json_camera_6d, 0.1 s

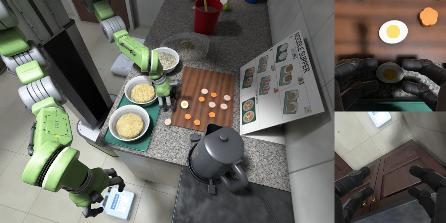R -185 255 514, 11 61 79, 68 -62 38, 59, tips 18 -38 147, 18 37 147, -18 37 147, -18 -37 147. L 25 -48 810, 36 55 76, -27 84 -48, 31, tips 18 23 131, 18 -24 131, -18 -24 131, -18 25 131. Base. Camera 1488, 1 -52 -86
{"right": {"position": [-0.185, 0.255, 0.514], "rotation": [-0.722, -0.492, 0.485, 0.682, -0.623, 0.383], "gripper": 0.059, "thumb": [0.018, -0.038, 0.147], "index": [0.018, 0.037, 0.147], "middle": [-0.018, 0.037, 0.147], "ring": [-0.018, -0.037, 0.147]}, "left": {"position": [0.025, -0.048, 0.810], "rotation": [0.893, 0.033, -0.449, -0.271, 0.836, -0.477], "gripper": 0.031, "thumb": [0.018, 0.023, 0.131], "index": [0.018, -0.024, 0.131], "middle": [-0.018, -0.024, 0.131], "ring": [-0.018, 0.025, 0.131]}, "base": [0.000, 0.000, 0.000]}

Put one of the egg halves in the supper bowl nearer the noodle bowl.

{"right": {"position": [-0.185, 0.254, 0.514], "rotation": [-0.722, -0.491, 0.487, 0.682, -0.623, 0.383], "gripper": 0.060, "thumb": [0.018, -0.038, 0.147], "index": [0.018, 0.038, 0.147], "middle": [-0.018, 0.038, 0.147], "ring": [-0.018, -0.038, 0.147]}, "left": {"position": [0.025, -0.041, 0.820], "rotation": [0.887, 0.019, -0.461, -0.271, 0.831, -0.486], "gripper": 0.025, "thumb": [0.018, 0.024, 0.130], "index": [0.018, -0.023, 0.130], "middle": [-0.018, -0.022, 0.130], "ring": [-0.018, 0.024, 0.130]}, "base": [0.000, 0.000, 0.000]}
